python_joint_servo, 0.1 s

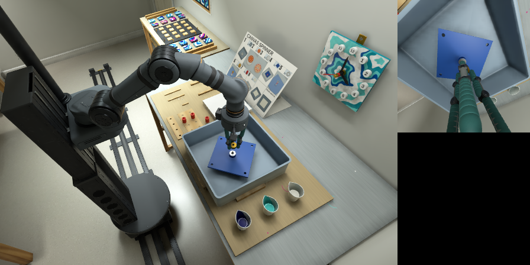R joints 60 -34 50 77 -17 62 -142, 543 -334 959, 0 0 -100, 99 15 0, 27. Torso joints 828. Base. Camera 228 -807 1737, 21 60 -77, 90 -43 -9
arm.servo_j([1.044, -0.587, 0.865, 1.347, -0.290, 1.086, -2.479])
arm.gripper.move(0.027)
torso.move(0.828)
base.move(0.000, 0.000, 0.000)

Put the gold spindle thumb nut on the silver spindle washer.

arm.servo_j([1.051, -0.595, 0.904, 1.363, -0.269, 1.020, -2.458])
arm.gripper.move(0.019)
